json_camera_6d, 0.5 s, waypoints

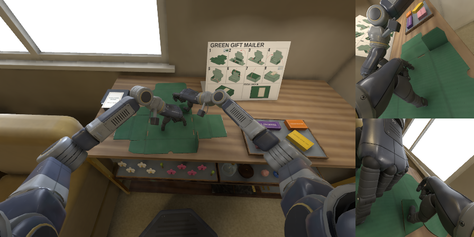R 9 -72 750, -40 37 84, -74 -67 -7, 28, tips 16 17 107, 16 77 107, 6 44 74, -10 41 66, -21 39 60. L -14 36 676, 2 64 77, -97 20 -15, 67, tips 18 11 122, 16 -98 126, 6 -44 75, -10 -40 66, -21 -39 60. Base. Head -3 50. Camera 556, 0 -64 -77
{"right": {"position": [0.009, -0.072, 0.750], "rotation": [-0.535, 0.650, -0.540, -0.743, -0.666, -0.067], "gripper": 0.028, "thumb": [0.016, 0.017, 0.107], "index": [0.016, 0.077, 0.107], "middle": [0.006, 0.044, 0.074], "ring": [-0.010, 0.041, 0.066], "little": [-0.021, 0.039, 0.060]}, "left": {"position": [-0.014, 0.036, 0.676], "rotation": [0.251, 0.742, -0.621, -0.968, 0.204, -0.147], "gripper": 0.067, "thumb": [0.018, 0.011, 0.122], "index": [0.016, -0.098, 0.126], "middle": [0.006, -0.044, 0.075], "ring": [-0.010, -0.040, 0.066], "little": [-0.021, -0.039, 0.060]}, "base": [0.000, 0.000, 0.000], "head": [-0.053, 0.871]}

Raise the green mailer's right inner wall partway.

{"right": {"position": [0.078, -0.089, 0.686], "rotation": [-0.261, 0.742, -0.618, -0.895, -0.426, -0.134], "gripper": 0.029, "thumb": [0.017, 0.017, 0.107], "index": [0.016, 0.077, 0.107], "middle": [0.006, 0.044, 0.074], "ring": [-0.010, 0.041, 0.066], "little": [-0.022, 0.039, 0.059]}, "left": {"position": [-0.015, 0.046, 0.684], "rotation": [0.248, 0.739, -0.626, -0.969, 0.189, -0.160], "gripper": 0.052, "thumb": [0.018, 0.008, 0.123], "index": [0.017, -0.092, 0.127], "middle": [0.006, -0.044, 0.075], "ring": [-0.010, -0.040, 0.066], "little": [-0.022, -0.040, 0.060]}, "base": [0.000, 0.000, 0.000], "head": [-0.052, 0.871]}
